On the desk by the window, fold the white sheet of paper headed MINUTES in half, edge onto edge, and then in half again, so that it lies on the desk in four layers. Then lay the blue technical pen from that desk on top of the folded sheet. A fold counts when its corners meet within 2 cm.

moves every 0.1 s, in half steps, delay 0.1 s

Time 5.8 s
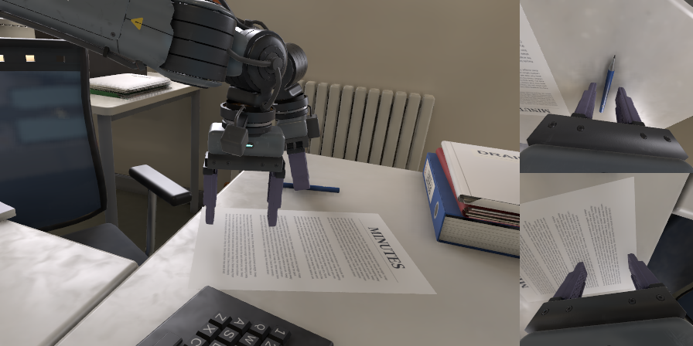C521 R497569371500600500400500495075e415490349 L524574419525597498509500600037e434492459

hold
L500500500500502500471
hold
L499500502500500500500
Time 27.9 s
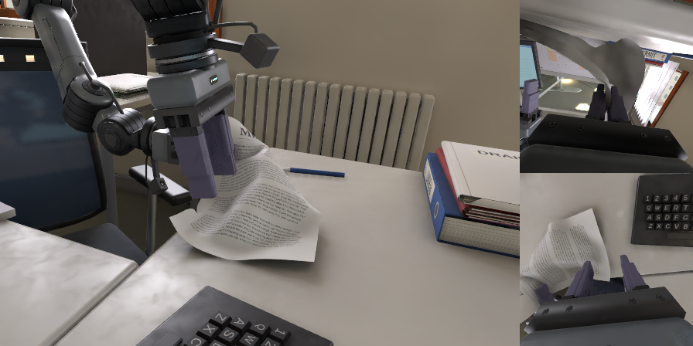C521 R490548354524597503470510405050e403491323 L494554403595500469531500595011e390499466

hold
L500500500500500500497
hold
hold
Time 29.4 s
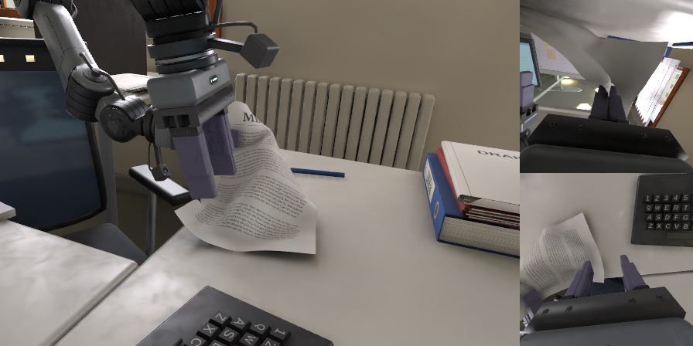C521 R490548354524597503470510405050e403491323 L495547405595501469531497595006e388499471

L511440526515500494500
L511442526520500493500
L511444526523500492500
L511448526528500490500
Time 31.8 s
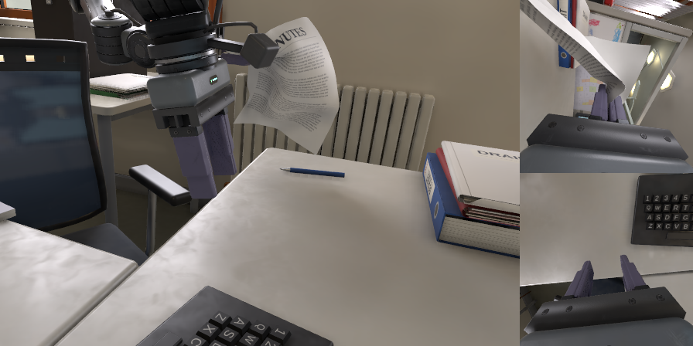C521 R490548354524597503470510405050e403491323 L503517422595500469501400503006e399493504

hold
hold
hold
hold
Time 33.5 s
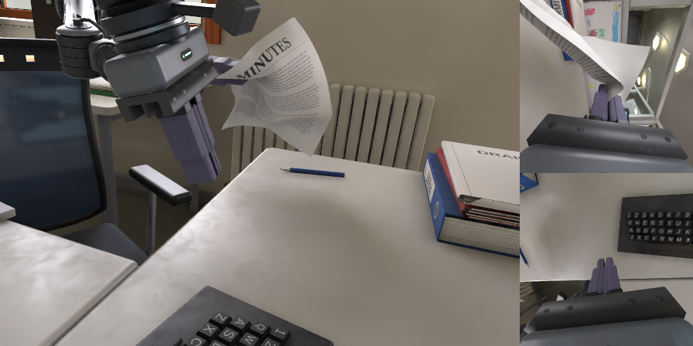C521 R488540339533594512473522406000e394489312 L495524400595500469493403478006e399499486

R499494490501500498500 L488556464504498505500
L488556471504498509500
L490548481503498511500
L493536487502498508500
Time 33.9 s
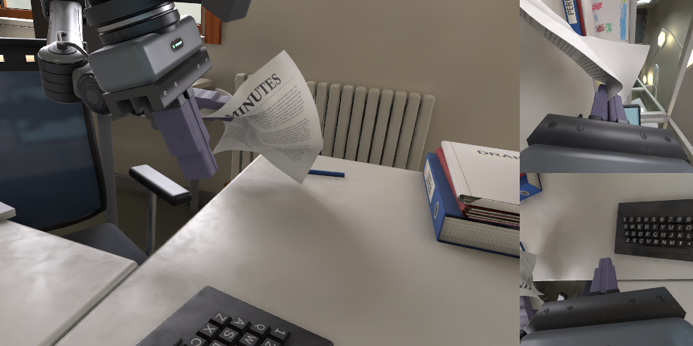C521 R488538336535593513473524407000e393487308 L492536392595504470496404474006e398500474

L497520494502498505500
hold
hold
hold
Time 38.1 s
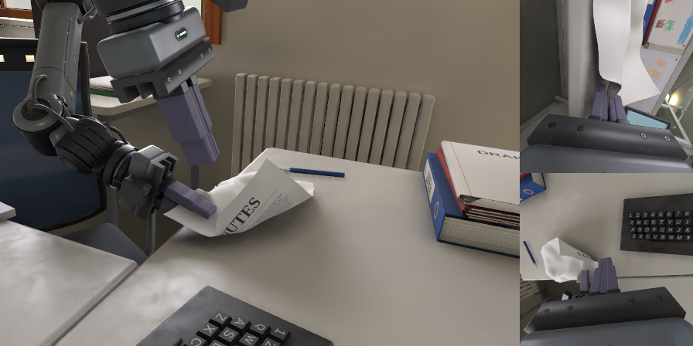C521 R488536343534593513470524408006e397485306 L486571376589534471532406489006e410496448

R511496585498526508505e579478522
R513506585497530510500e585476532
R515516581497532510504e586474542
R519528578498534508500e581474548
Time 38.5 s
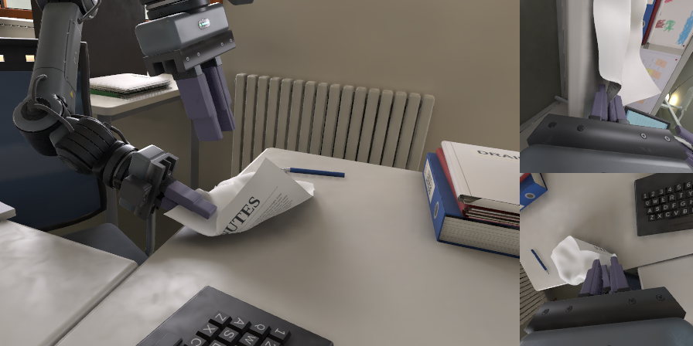C521 R490535361531595505451520415018e413480311 L486571376589534471532406489006e410496448

R520538572498534508505e573474555
R521550562496534507500e553488565
R523562551495534504504
R521574536495530504500
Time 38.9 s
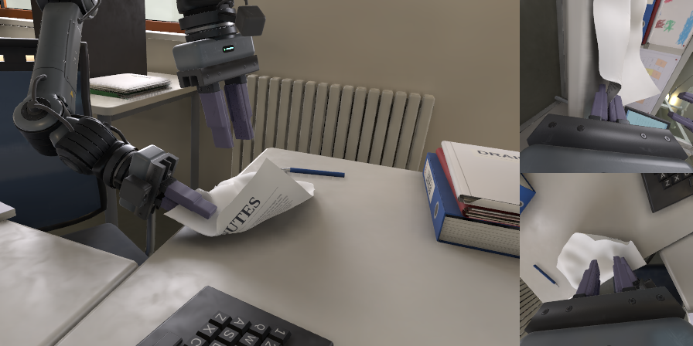C521 R495543376525597495430515430027e428476324 L486571376589534471532406489006e410497448

R521578520495528504505
R520576504496526503500
R516570495499520502504
R510558490500512500500
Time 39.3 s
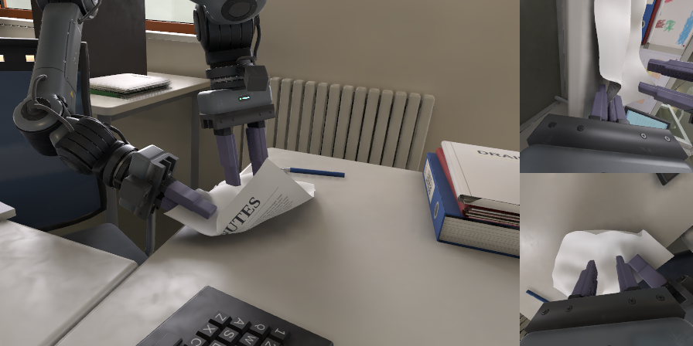C521 R499560382520597486416510447036e432476337 L486571376589534471532406489006e410497448

R508542489
R510528482
R513516475
R515512472
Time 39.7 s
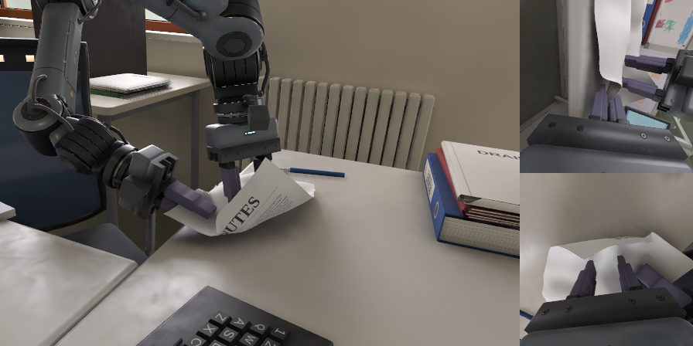C521 R502570379519597485413509451040e433476340 L486571376589534471533406489006e410497448

R515512472
R515514472
R515512472
R517508468
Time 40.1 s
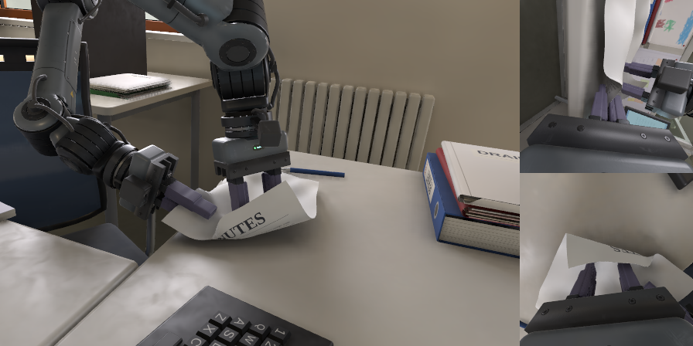C521 R505572373519597485413509451040e434475339 L486571376589534471532406489006e410497448

R520504463
R521500461
R520500463
R520502463
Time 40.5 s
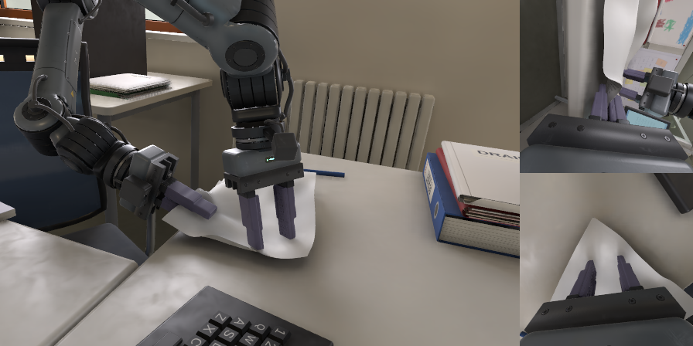C521 R509573365519597485413510451040e436473338 L486571376589534471532406489006e410497449

R520500463
R515500472
R510502481
R505502491
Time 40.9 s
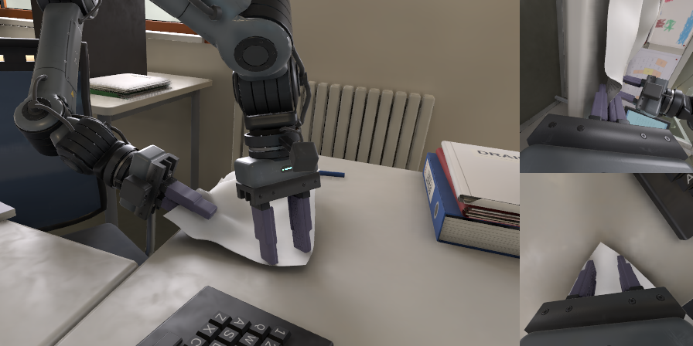C521 R513573358519597485413509451040e438470338 L486571376589534471532406489006e410497448

hold
hold
R500500500
R500492500
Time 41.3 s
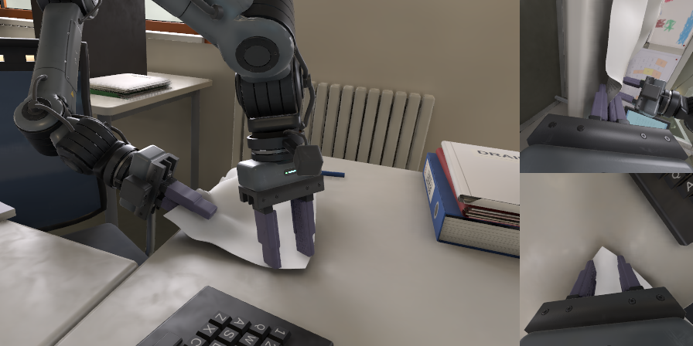C521 R514573357519597485413510451040e438470338 L486571376589534471532406489006e410497448

R500478500
R496454512
R493424530
R487416554
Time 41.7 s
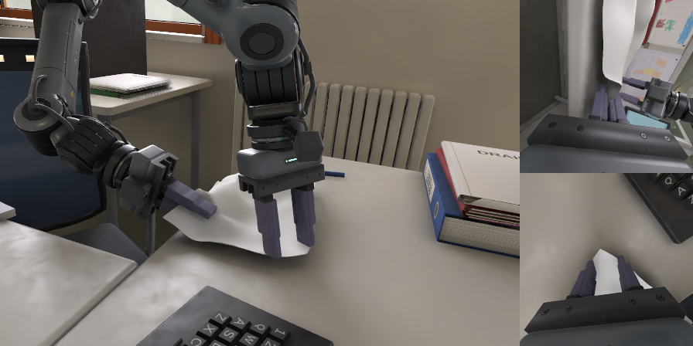C521 R513568357519597485413510451040e438470334 L486571376589534471533406489006e410497449

R480434580
R478460586
R482480572
R488492543
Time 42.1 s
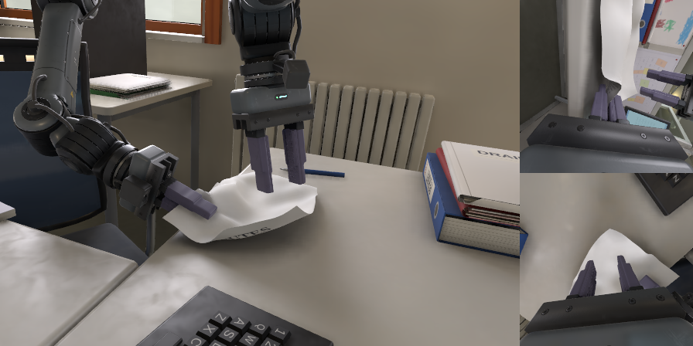C521 R510554372519597485413510451040e438470335 L486571376589534471533406489006e410497448

R493500517
hold
hold
hold
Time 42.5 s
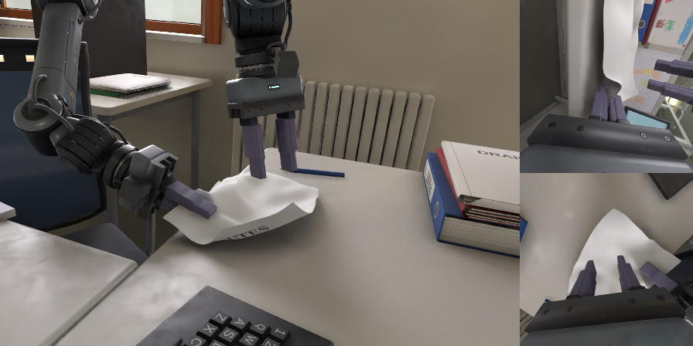C521 R508553378519597485413510451040e438471339 L486571376589534471533406489006e410497448

hold
hold
L493500505
L483500511
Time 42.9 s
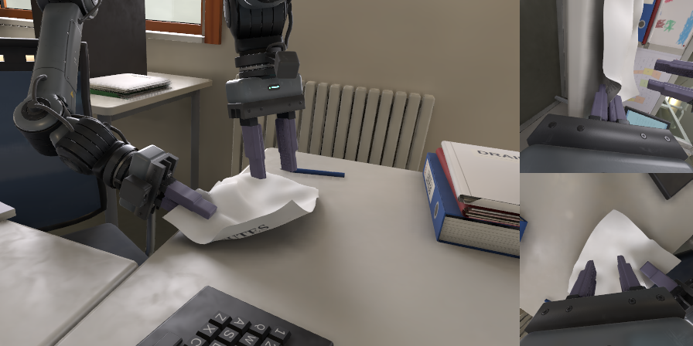C521 R508553378519597485413510451040e438471339 L486571376589534471532406489006e410497448

L467502519501500503500
R500500500 L456502522
L457504520501500503500
L464508517
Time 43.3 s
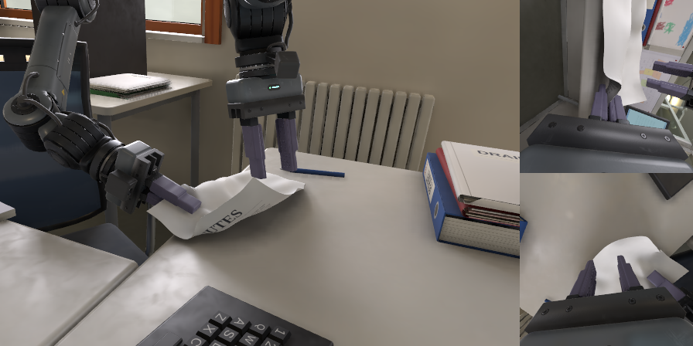C521 R508553378519597485413510451040e438471339 L479571380589536471534407489006e407498455

L477514508
L488516505
L496510500
hold
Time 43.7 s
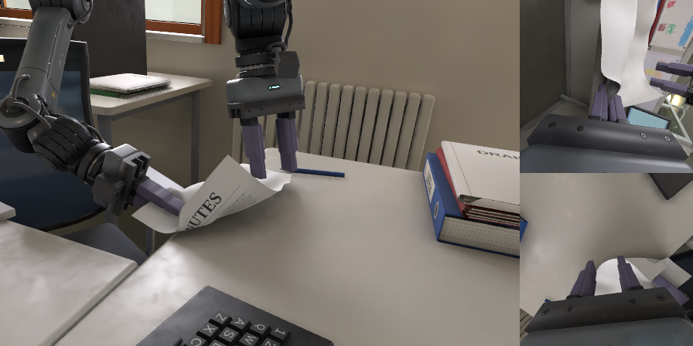C521 R508553378519597485413510451040e438471339 L474574382589536471534407489006e404499456

hold
hold
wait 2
L501502503
hold
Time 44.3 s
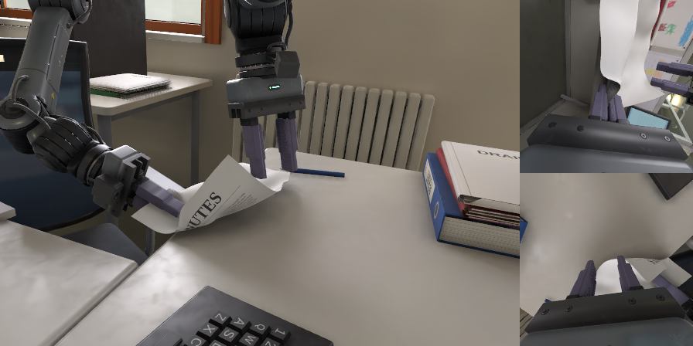C521 R508553378519597485413510451040e438471339 L474574382589536471534407489006e403499455

L502500501
hold
hold
hold
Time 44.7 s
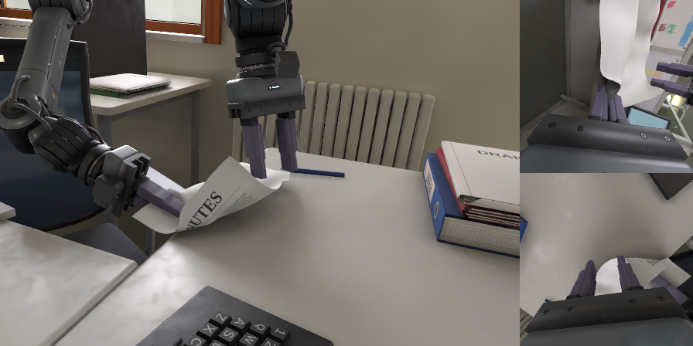C521 R508553378519597485413510451040e438471339 L474574382589536471534407489006e404499455

R501500503500498500500
R504496514497488501500
R507492529495478504505
R508488543493466508500
R506488551493454508508
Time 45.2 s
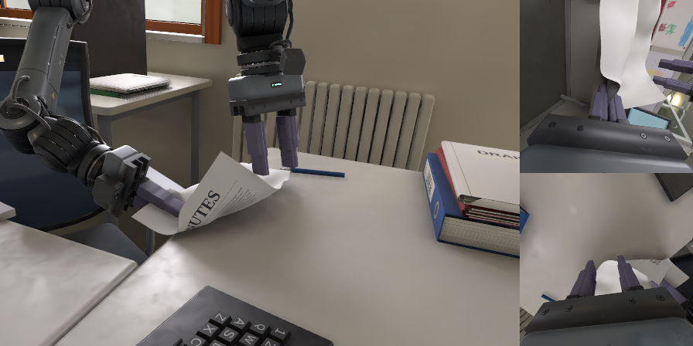C521 R509552381519597485418507444040e440469341 L474574382589536471534407489006e404499455

R502490551493446510500
R494492545492444511511
R487494532492442511500
R479498518493442512504
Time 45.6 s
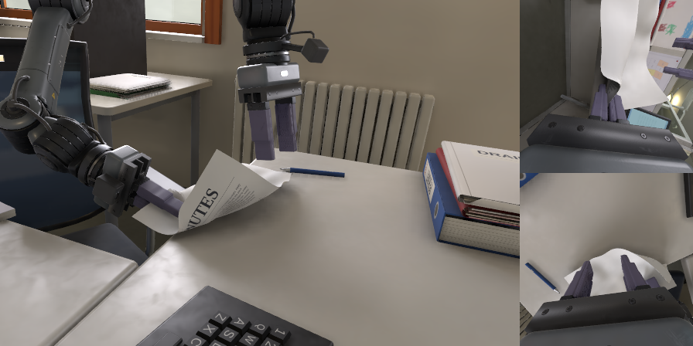C521 R509550392517598487445498416052e444464350 L474574382589536471534407489006e404499455

R463506510495440513500
R451512506497438514503
R444522502499440515500
R446528498500442513500
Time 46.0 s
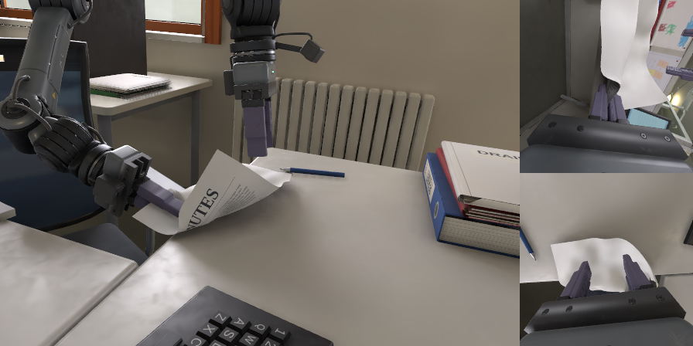C521 R502551395513599490489491401059e445463348 L474574382589536471534407489006e404499455

R458534493502448513500
R469538490504454514500
R481550485509462514500
R488558480509468514500
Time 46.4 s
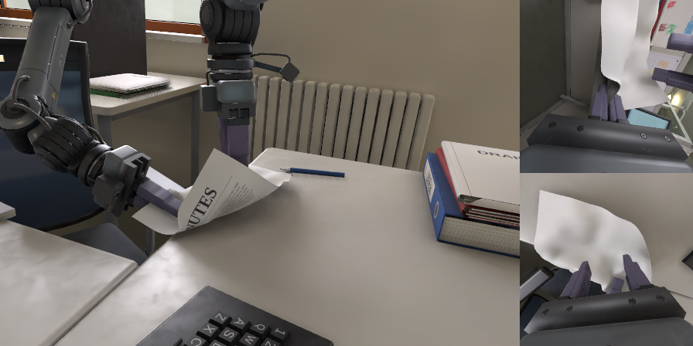C521 R492558393507600495530493405059e443465343 L474574382589536471534407489006e404499455

R497546467506480510500
R507526458
R519514449
R524514447500500500500
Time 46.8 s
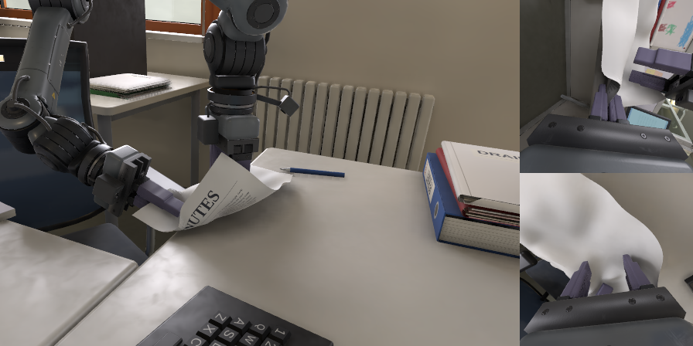C521 R492568387500600500545500411059e442466342 L474574382589536471534407489006e404499455

R519522465
R511530483
R505530496
R501524498
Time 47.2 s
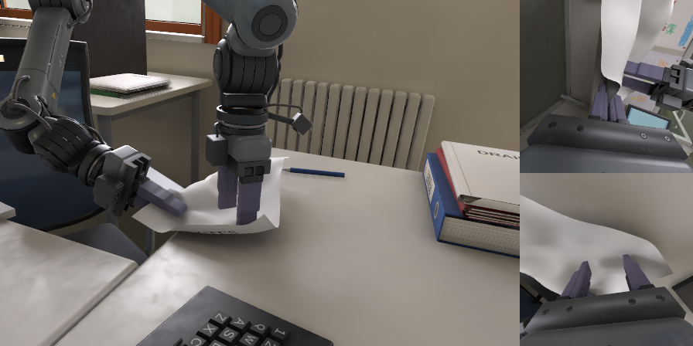C521 R496572379500600500545500411059e443466343 L474574382589536471534407489006e404499455

R501514498
hold
hold
hold
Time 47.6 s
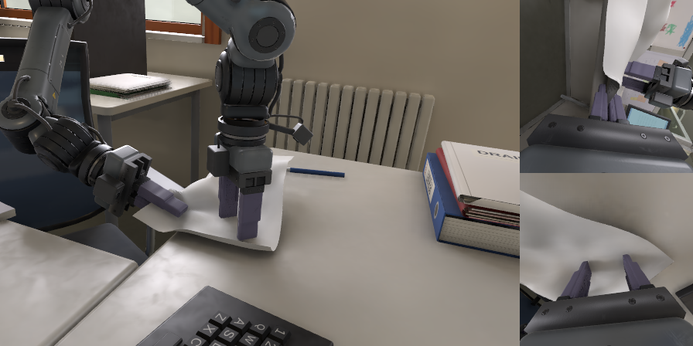C521 R496575379500600500545500411059e442466346 L474574382589536471534407489006e404499455

hold
hold
hold
hold
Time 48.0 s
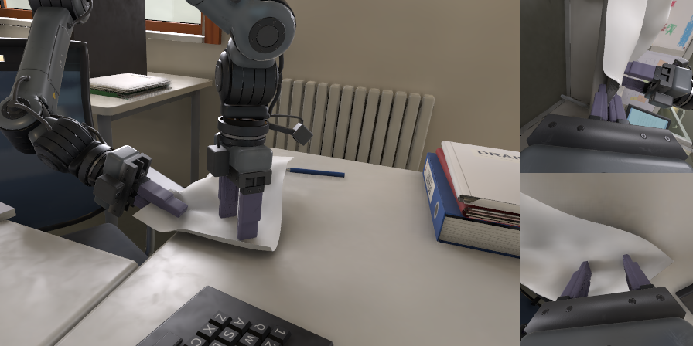C521 R496575379499600500545500411059e442466346 L474574382589536471534407489006e404499455

R497486501503500495497
R496466507503500490490
R493448512506500485488
R494440528510500481473 L500500500
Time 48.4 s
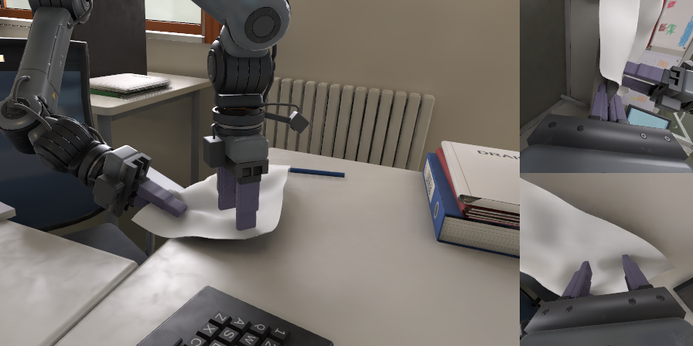C521 R495570380505600502545500411049e442467339 L474574382589536471534407489006e404499455

R491442550511500479500
R491450572513500475486
R497464585513500475500
R505482587512500477496
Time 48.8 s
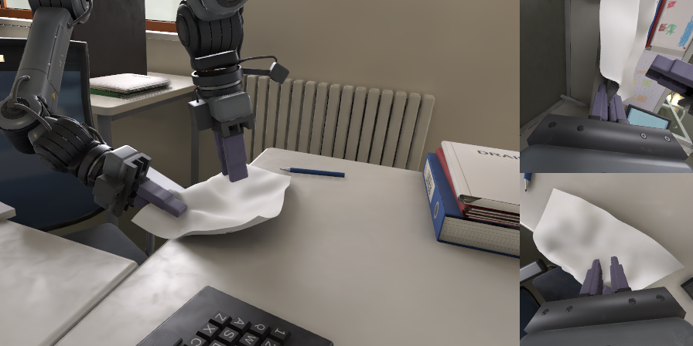C521 R494558392522597511545500411019e437467326 L474574382589536471534407489006e404499455

R517498595511500479500
R521514596510500481500
R521528579509500484500
R517540557506500489500
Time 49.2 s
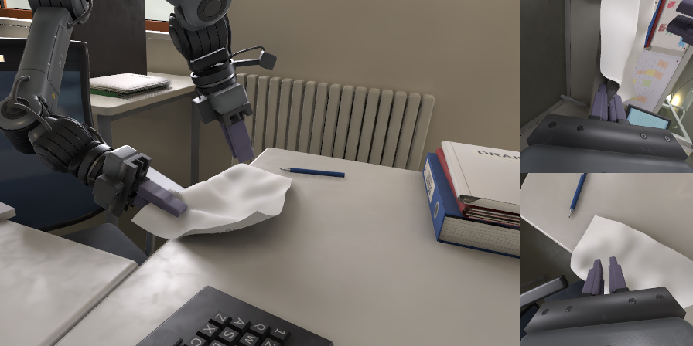C521 R497559412536591518545500411015e437470333 L474574382589536471534407489006e404499455

R511552533
R505560516
R502552508
R501538503
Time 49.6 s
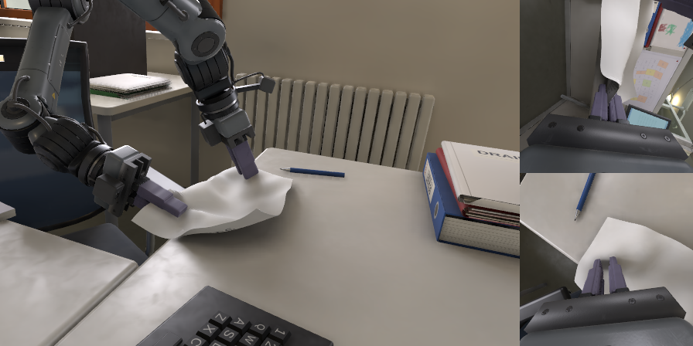C521 R499571419539590520545500411015e437473345 L474574382589536471534407489006e404499455

R506520497501502498500
R513506493502506496500
R520504488504510497497
R526502485506514497509
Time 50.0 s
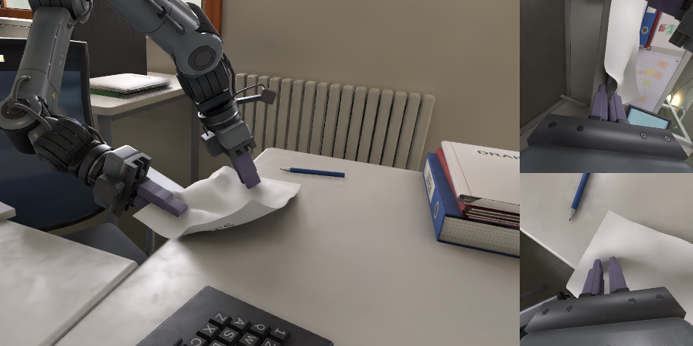C521 R501574419541589520542501409015e436474348 L474574382589536471534407489006e404499455

R528502481506516497500
R527502480506516497500
R520502484505514496500
R514502487504510497500
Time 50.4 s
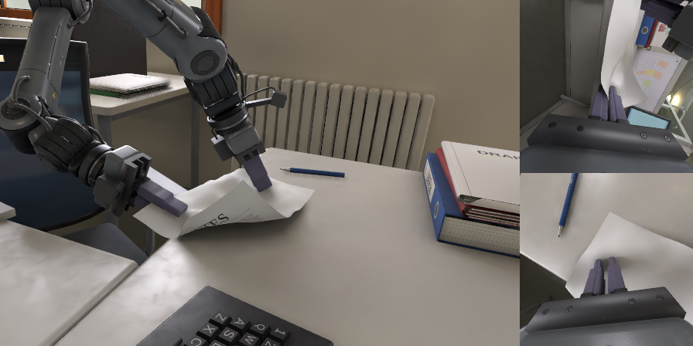C521 R507574415545587519532504405012e435475348 L474574382589536471534407489006e404499455

hold
hold
hold
hold
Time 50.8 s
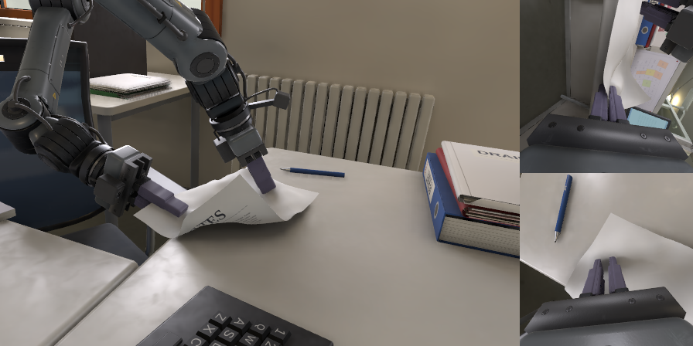C521 R508573414546587519529505404014e435475347 L475574382589536471534407489006e404499455

hold
hold
hold
L498500499500500500534
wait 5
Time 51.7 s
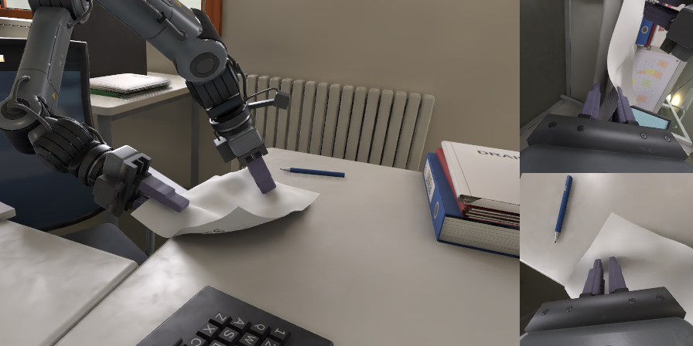C521 R508573414546587519529505404014e435475347 L474574382589536471534407489032e404499455

hold
hold
L492500502500500500505
L480498507
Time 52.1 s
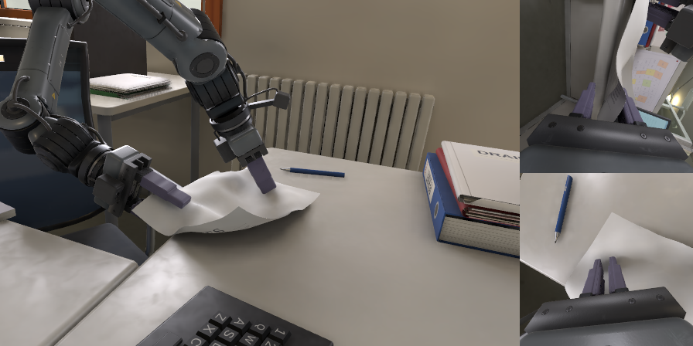C521 R508573414546587519529505404014e435475347 L474574382589536471534407489040e404499455

L462494516500500500511
L444490524
L432488529500500500510
L424488532
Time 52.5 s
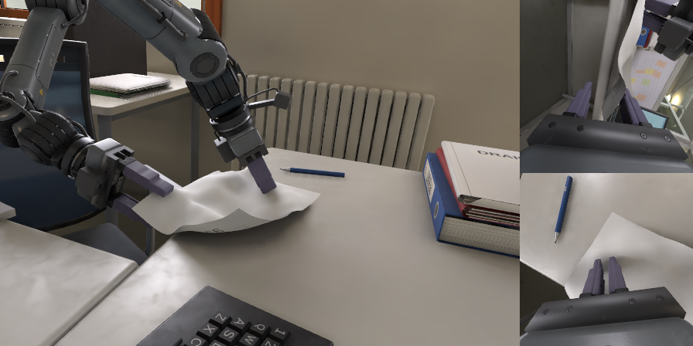C521 R508573414546587519529505404014e435475347 L465573386589536471534407489056e399500461

L439482528484500505500e479500559
L472470523453500516500
L505466525426498519500
L519470528406496518500
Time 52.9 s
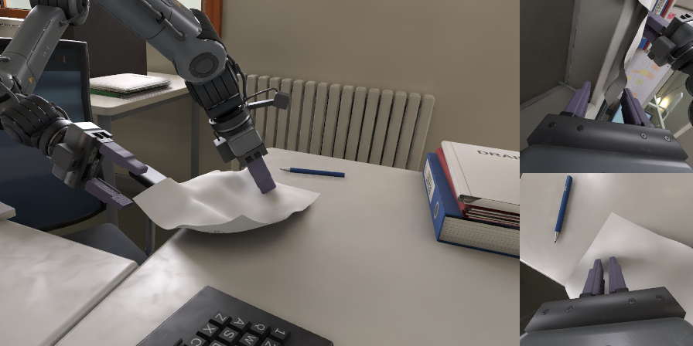C521 R508573414547586519529505404014e435475347 L455567392586535463541410511056e395500475

L522476530397490515500
L528482533395482514500
L527488535397476515500
L522492539402470517500
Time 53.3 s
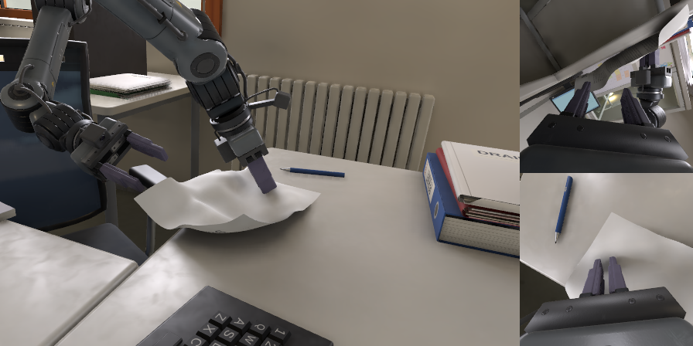C521 R508573414547586519529505404014e435475347 L461562400588511454544449574056e392499482

L518496542406466522503e462498427
L517500541411466527500
L519502540417466532500
L520506543419468536500
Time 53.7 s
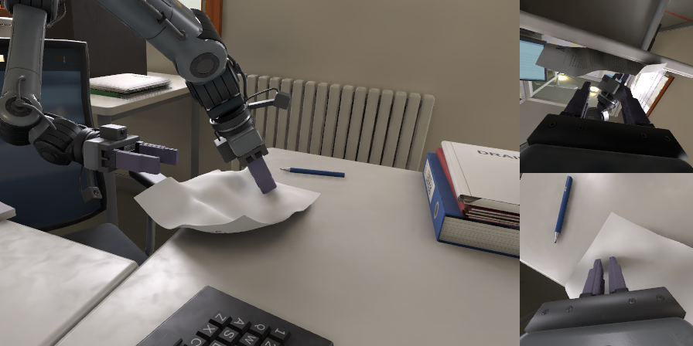C521 R508573414546586519529505404014e435475347 L465562409597502475525517595059e384499468

L520508543423472538500
L518512542426478540500
L517516541428484541500
L519520537429490539500e484490559
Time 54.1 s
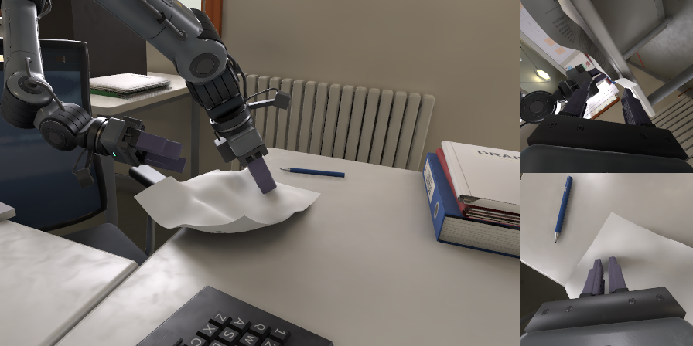C521 R508573414547586519529505404014e435475347 L469564418597520488494571570059e375496471

L517524532431494535500e494492558
L513528527435496531500e499494552
L507528517446498525500
L503524511458500518500
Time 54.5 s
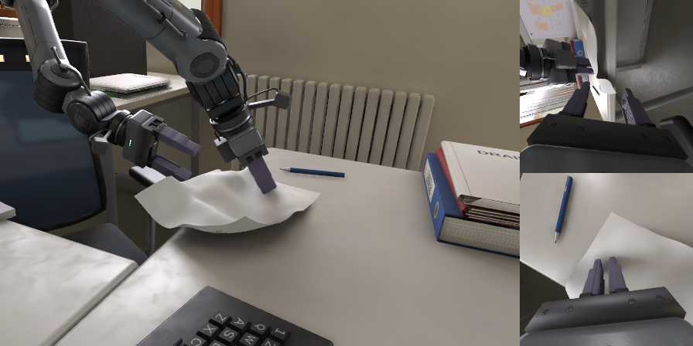C521 R508573414547586519529505404014e435475347 L473570425591536478470591527059e373495483

L500516504472500510500
hold
L498502499497500501500
hold
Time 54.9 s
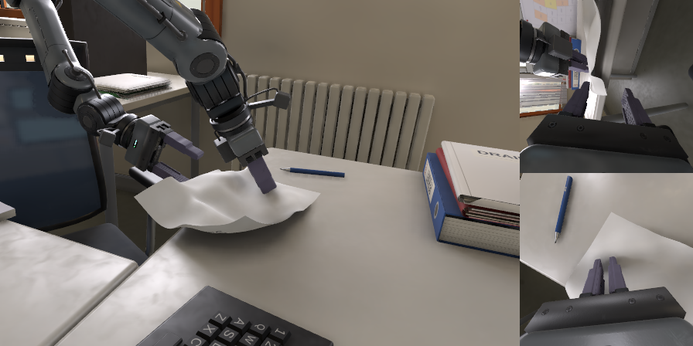C521 R508573414547586519529505404014e435475347 L473572425588537471464593511059e373494486

hold
R496504500500496500500 L500500500500500500521
R492504502500492500500
R485504506499486502500
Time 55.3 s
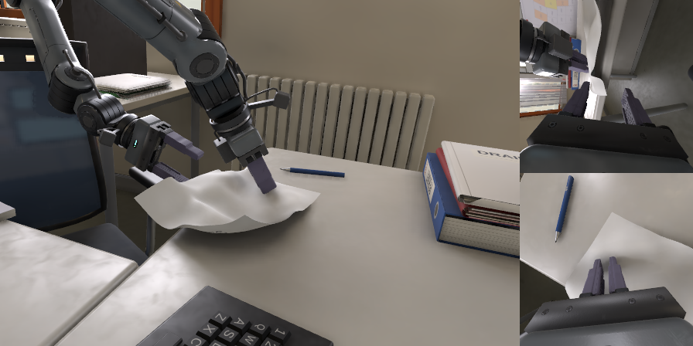C521 R508573414547586520531505405014e435475347 L473572425588537471464593511059e373494486

R484504509499482502500
R485504506502484501500
R489504503502488501500
hold
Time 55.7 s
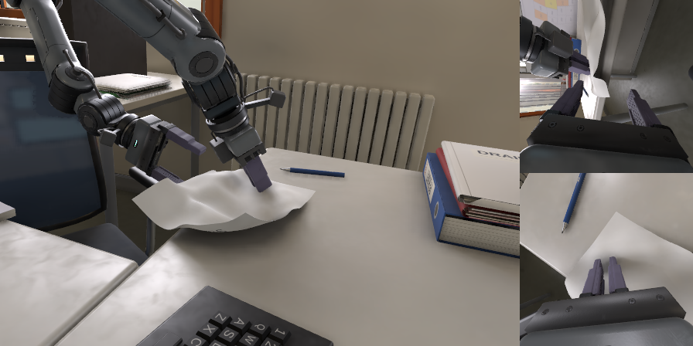C521 R506573416544586525541505409014e435474345 L473572425588537471464593511080e374494486

R495504502
R496504500499498502500
R496504500
hold
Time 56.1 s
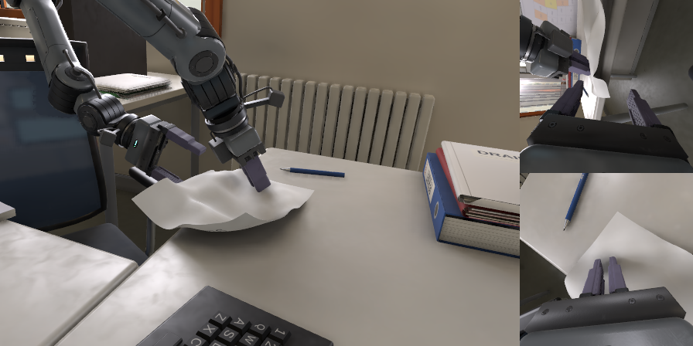C521 R505573416543586526543505410014e436474345 L473572425588537471464593511080e374494486

hold
hold
hold
L496500500
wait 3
R495486497501502503503
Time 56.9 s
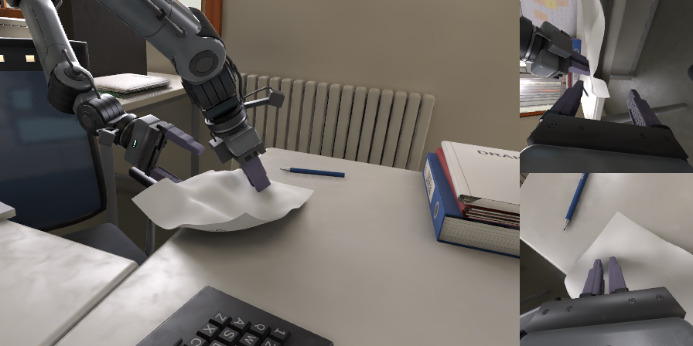C521 R505573416543586526543505410014e436474345 L473572425588537471464593511080e373494486

R494464494500506504508
R495444484499510506500e502492462 L501500498
R492434473497514510515
R485426451497520514500
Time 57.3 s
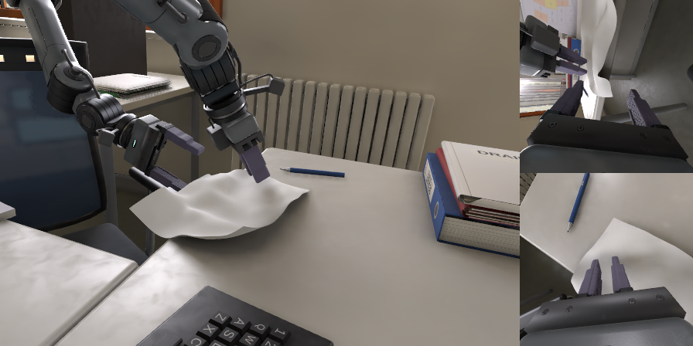C521 R504566414542588524539506408022e436473339 L473572425588537471464593511080e373494486

R480422428498526517512 L498502499500500500497
R476430405496530520500 L499500493
R473444394495532522508 L498500483500500500494
R472466392498534521500 L499500472
